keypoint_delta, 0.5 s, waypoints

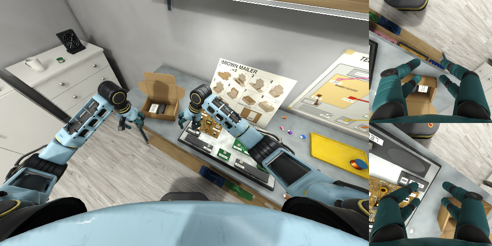R 19 556 359, -21 98 0, -98 -21 0, 44, tips 18 -30 131, 19 30 131, -19 30 131, -19 -30 131. L -245 515 337, 0 100 9, -100 0 0, 37, tips 18 27 131, 19 -27 131, -19 -27 131, -19 27 131. Base. Head 0 56. Camera 668, 0 83 56, 100 0 0

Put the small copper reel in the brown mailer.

R501500500504501500495499500i500500500m500500500 L501500500t500501499i500499500m500500500r500500500 B421363552 E499500
